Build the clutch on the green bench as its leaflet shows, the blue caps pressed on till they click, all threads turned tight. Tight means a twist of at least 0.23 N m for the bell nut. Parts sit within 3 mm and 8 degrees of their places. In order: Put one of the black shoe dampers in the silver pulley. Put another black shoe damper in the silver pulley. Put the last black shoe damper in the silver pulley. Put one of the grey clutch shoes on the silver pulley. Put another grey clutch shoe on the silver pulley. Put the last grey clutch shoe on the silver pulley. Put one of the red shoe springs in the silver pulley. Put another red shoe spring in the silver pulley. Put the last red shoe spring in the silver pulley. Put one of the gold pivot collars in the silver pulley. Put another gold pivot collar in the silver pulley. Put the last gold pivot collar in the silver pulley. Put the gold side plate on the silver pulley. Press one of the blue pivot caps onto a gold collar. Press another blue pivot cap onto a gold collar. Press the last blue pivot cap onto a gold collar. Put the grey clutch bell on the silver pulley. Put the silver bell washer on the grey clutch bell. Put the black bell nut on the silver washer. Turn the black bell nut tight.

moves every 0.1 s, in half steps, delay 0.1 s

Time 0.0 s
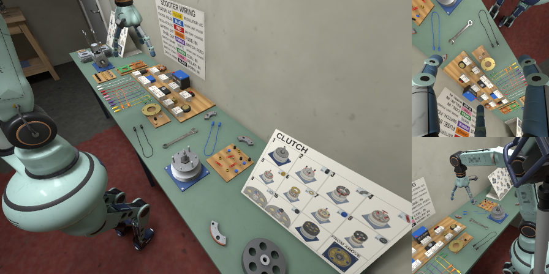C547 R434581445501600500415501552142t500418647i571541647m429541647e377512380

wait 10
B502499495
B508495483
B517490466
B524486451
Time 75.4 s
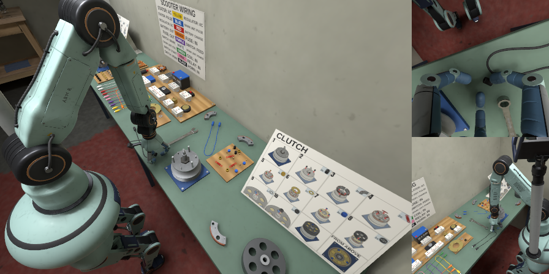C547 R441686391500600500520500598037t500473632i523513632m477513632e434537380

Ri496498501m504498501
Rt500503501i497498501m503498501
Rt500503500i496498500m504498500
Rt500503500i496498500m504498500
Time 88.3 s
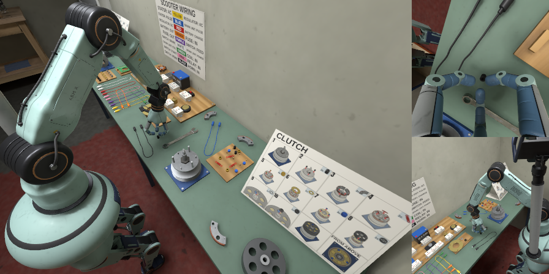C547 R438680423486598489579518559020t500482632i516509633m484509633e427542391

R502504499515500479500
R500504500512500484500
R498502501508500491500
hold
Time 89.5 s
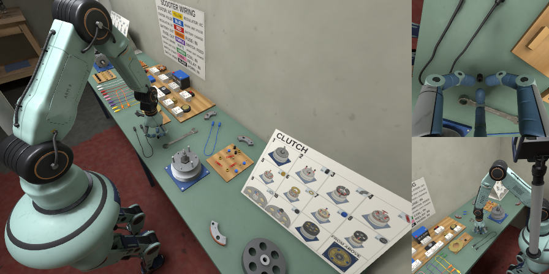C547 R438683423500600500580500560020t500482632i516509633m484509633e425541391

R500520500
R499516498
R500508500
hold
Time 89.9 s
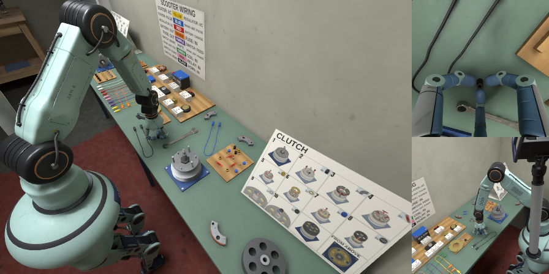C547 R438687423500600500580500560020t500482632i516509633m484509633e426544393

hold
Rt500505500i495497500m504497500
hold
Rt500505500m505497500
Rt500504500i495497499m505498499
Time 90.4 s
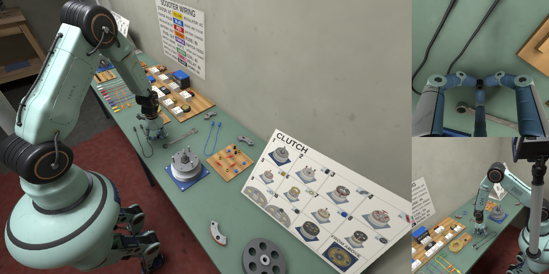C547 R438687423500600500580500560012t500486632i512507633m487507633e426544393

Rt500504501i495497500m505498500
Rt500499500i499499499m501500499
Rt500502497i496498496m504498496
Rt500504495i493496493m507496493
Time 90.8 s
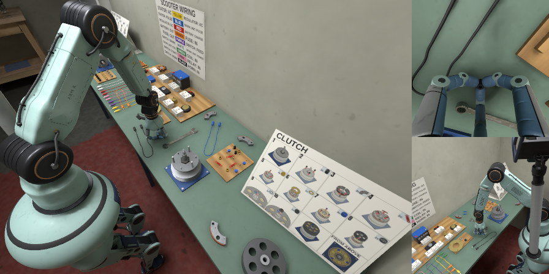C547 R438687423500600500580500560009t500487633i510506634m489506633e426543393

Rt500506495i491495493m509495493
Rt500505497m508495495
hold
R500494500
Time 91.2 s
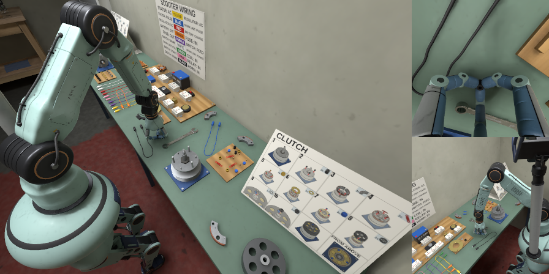C547 R438687423500600500580500560007t500488631i510506632m490505631e426544393

R501486498t500505497
R506478492
R512474484
R521472471501498502500
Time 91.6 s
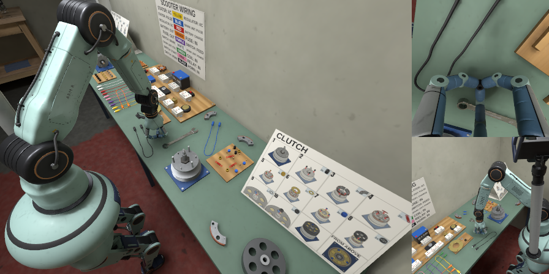C547 R439683422500600500580500560007t500488631i509506632m490505632e425540389

R532470460
R541466447500498500500
R547460439
R550456436500498500500
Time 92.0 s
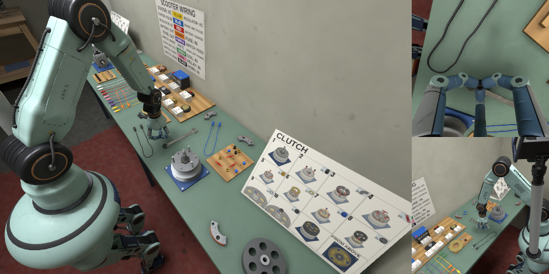C547 R447676412500600501579500562007t500488631i509506632m490505632e428533379

R553456431
R552456429498498501500
R551456433498498499500
R551456433498498499500
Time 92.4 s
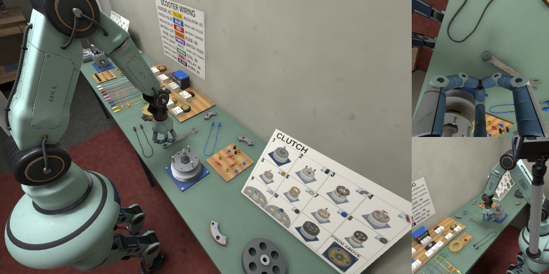C547 R458666397499600501578500563007t500488631i509506632m490505632e429526366

R550458436498498501500
R544464444498498501500
R537472454499498498500
R525482466499498498500
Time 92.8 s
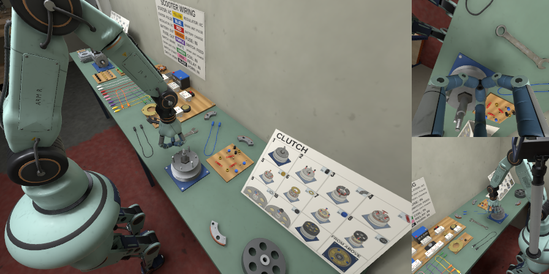C547 R468658384499600501577500564007t500488631i509506632m490505632e428522356

R518490476
R509502489i493495495m507495495
R503510497498500501500
R502510499
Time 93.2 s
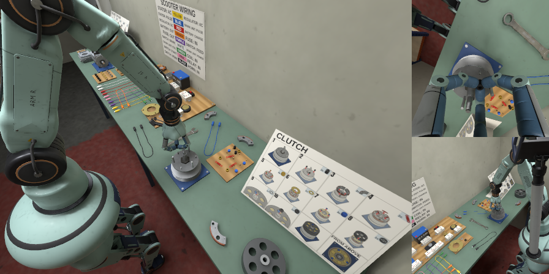C547 R471656379500600501576500564007t500488631i510505632m490505632e429522355

hold
R500500500
hold
hold
R500508500
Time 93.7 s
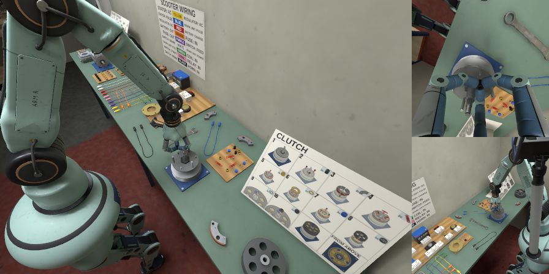C547 R471657379500600500576500565007t500488631i510505632m490505632e429522356

R498516501
R498518501
R498516501
R498510501
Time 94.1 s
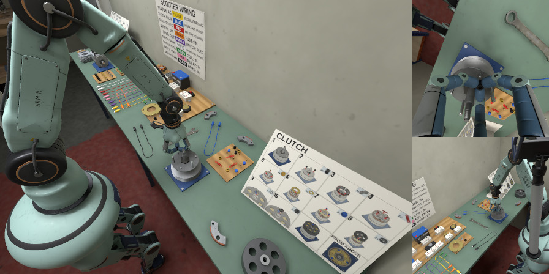C547 R471660379499600500576500565007t500488631i510505632m490505632e432524357

R500504500
hold
hold
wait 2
R500504500
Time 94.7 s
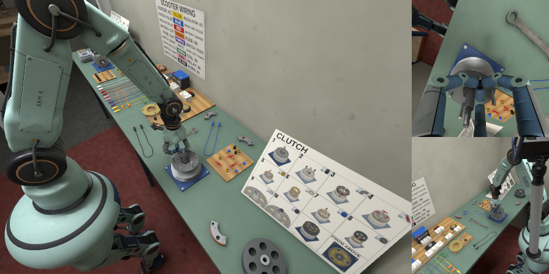C547 R471661379500600500576500565007t500488631i510505632m490505632e432524357

R500508500
R500510500
R500510500
R500510500
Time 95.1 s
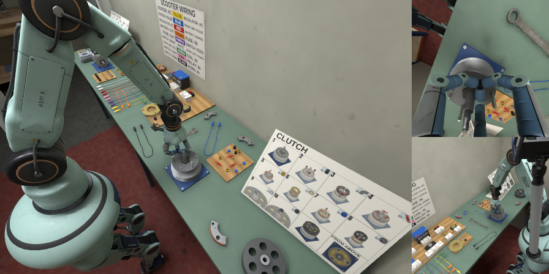C547 R471663379499600500576500565007t500488631i510505632m490505632e433525358

R500508500
R500508500
R500510500
R500510500
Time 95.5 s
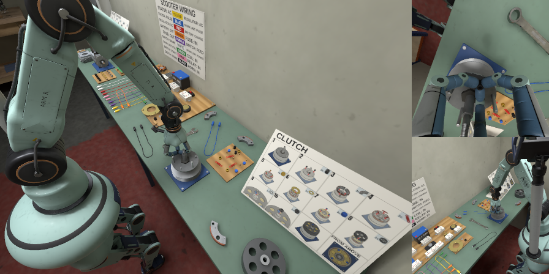C547 R471665379500600500576500565007t500488631i510505632m490505632e435526359

R500508500
hold
Rt500506496i493494495m506495496
hold
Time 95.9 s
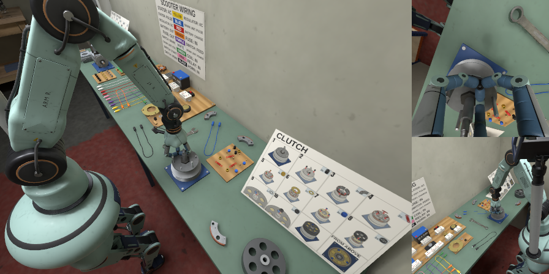C547 R471666379500600500576500565007t500488631i510505632m490505632e435527359

hold
Rt500503498i496497497m503498498
Rt500500499i499500500m501500500
Rt500498500i502501500m498501500
Rt500496500i504502500m497502500
R500500500
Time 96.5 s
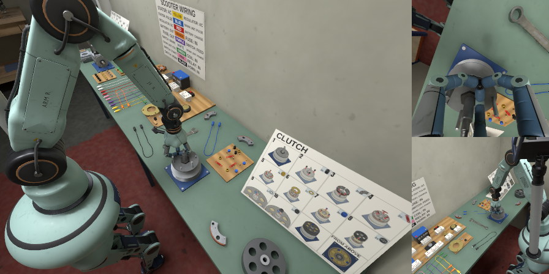C547 R471666379500600500576500565010t500486632i511506632m489505632e435527359

Rm498502500
Ri502502500m498502500
hold
Rt500499501
hold
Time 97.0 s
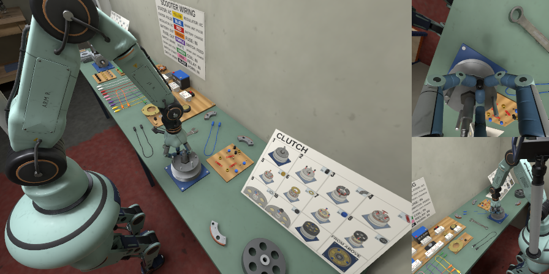C547 R471666379500600500576500565017t500483632i514508632m486508632e435527359

R500496500m499501501
R500490500
R500482500
R500470500
R500456500i501500501
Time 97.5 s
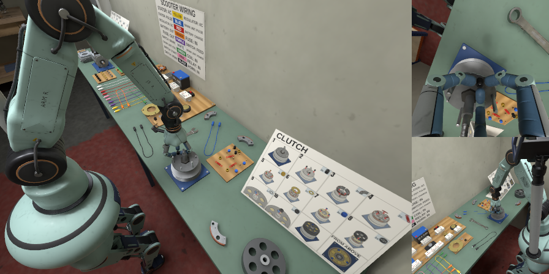C547 R471663379500600500576500565019t500483632i515509632m485509633e432524358

R499446498
R499444498
R500452500
R501464502
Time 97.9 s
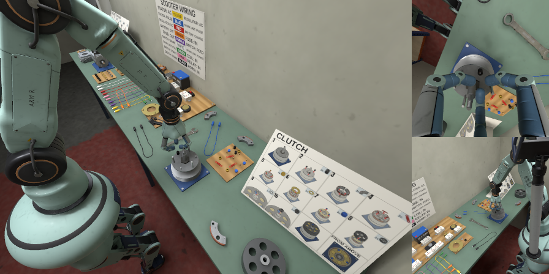C547 R471652379500600500576500565019t500483632i515508633m485509633e425519353

R501478502
R500488500
hold
hold
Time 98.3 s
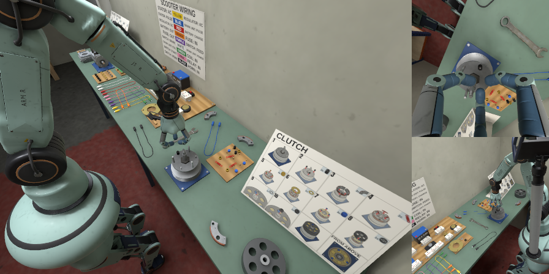C547 R471647379500600500576500565019t500483632i515508633m485509633e422518351

hold
B504501500
B515504499
B525506498
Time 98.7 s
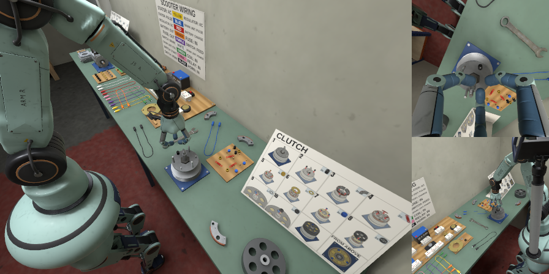C547 R472647380500600500576500564019t500483632i515508633m485509633e424518354

B526507498
B516504499
hold
hold
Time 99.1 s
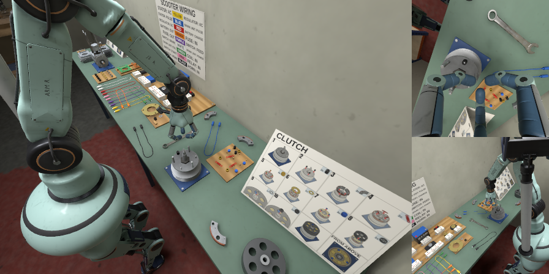C547 R479648388499600499577501564019t500483632i515508633m485509633e429518360

hold
hold
hold
hold
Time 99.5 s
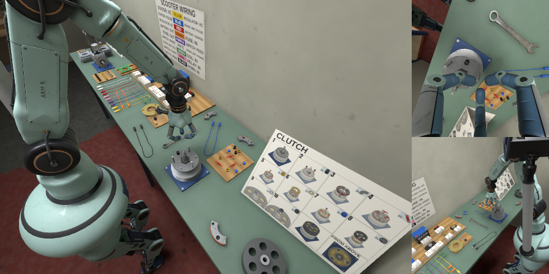C547 R478647387500600500577500564019t500483632i515508633m485509633e429518359

hold
hold
hold
R500492500t500499500i501501500m499500500
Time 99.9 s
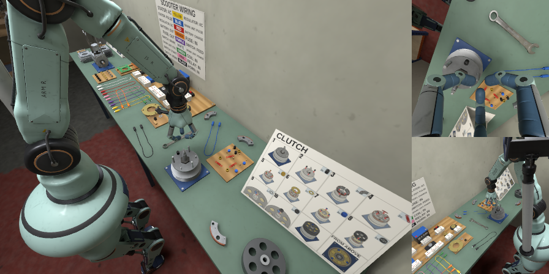C547 R477647387500600500577500564019t500483632i515508633m485509633e429518359

R500484500
R507486502500498500500
R516494504500496500500
R529508506500494500500
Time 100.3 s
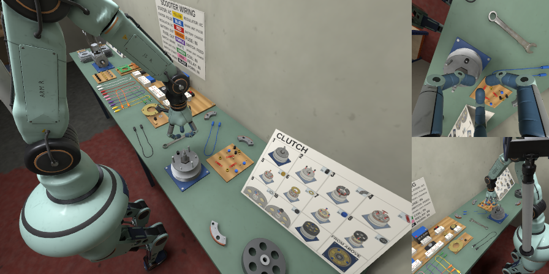C547 R478645387500600500576500565021t500482633i516509633m484509633e428518359

R543522510500490500500
R559534516500488500500
R575542520500486500500
R585546521499484498500
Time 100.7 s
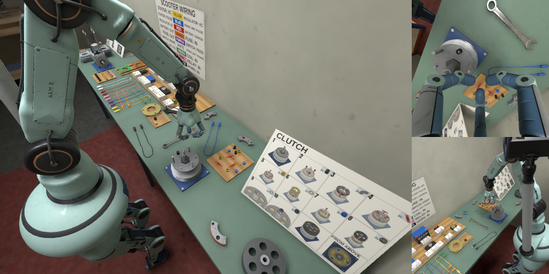C547 R489650390499600500571501571021t500482633i516509633m484509633e440524364

R590550522501484498500
R586548523501484498500
R588550522501484498500
R590550524501482498500
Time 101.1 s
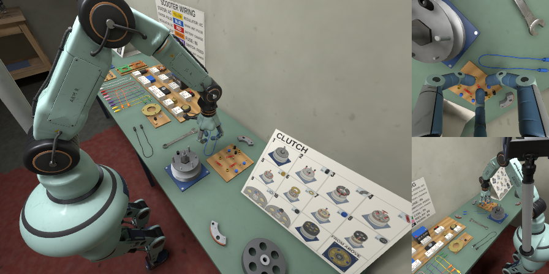C547 R509661394499600500562501579021t500482633i516509633m484509633e455538369

R590548524499482498500
R586546523499484498500
R577542519501486498500
R563538515501488498500
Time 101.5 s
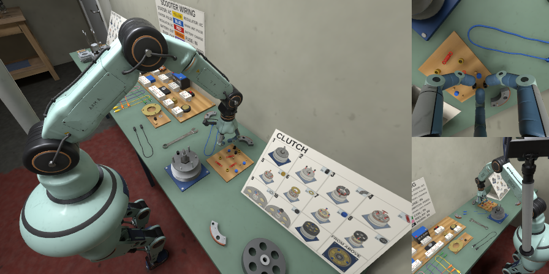C547 R528672399499600499551501586021t500482633i516509633m484509633e468555373

R545530512501492498500
R525524507501494498500
R509518504
R502510501
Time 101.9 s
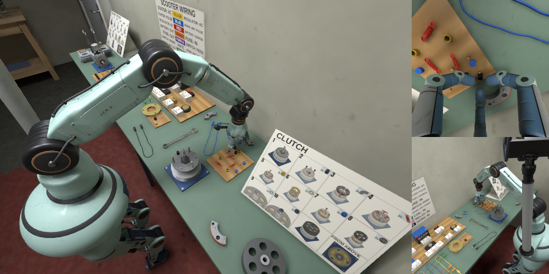C547 R536678401500600500546500589021t500482633i516509633m484509633e472563374

hold
R500500500
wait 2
R500506500
R500514500500498500500
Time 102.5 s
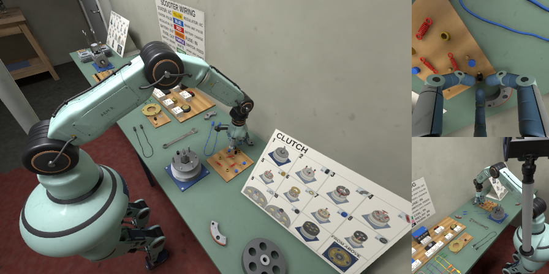C547 R536679401500600500546500589021t500482633i516509633m484509633e472563374

R502522499
R502524499
R500522500
R500516500
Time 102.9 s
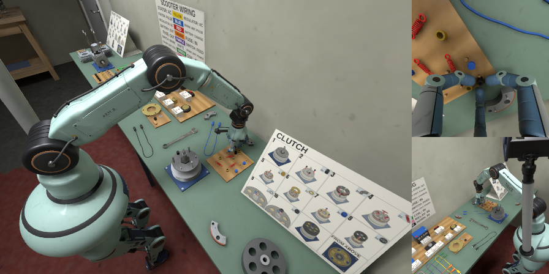C547 R536684401500600500545500589021t500482633i516509633m484509633e474567375

R500508500
hold
hold
Rt500505500i495497500m505498500
hold
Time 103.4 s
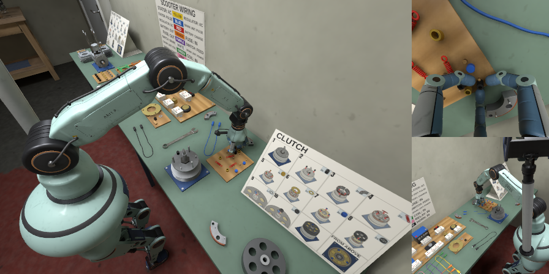C547 R536685401500600500545500589021t500482633i516509633m484509633e474567375

Rt500505500m505498500
Rt500504500i495497499m505497499
Rt500504500i495497500m505497500
Rt500499500i499500500m501499500
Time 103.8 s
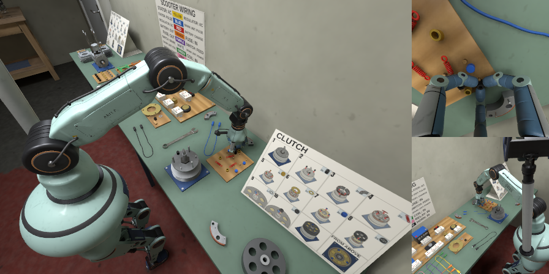C547 R536685401500600500545500589009t500487633i511506633m489506633e474567375

Rt500502498i497498497m504498497
Rt500505496i493496494m507496494
Rt500507495i491495492m509495492
Ri492495494
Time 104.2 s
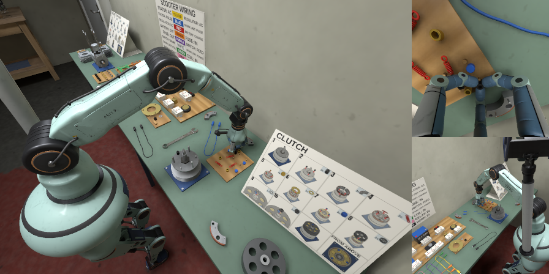C547 R537685401500600500545500589007t500488632i510506632m490506632e474567375

Rm508495494
Rt500504497i494496496m506496496
R500496500t500503498i495497497m505497497
R500488500
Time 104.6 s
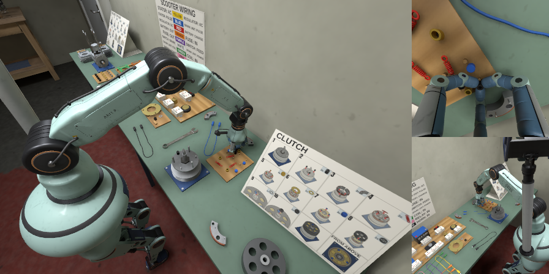C547 R537685401500600500545500589007t500488632i510505632m490505632e474567375

R498474499500498500500t500504498
R492460494500494500500
R477452484500490500500
R458454471500488500500
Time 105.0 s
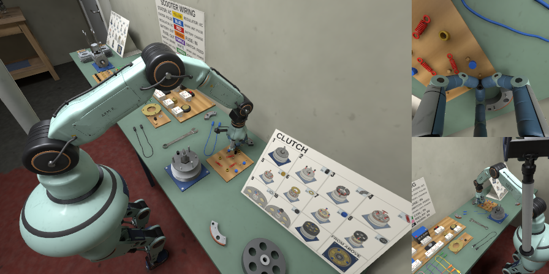C547 R535678400500600500542500591007t500488632i510506632m490505632e471560373

R442456459498484501500
R432454453499482502500
R427450449501482502500t500505497i494496496m506496496
R424452447501484502500i493495495m507496495
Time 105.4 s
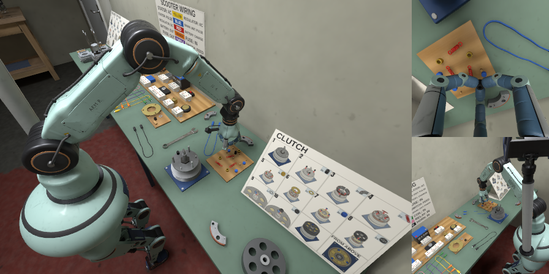C547 R522668391500600500531500595007t500488632i510506632m490505632e461543368

R424452447499482502500t500506496m508496494
R425452449498482501500
R424450447498482501500
R427452449499482502500
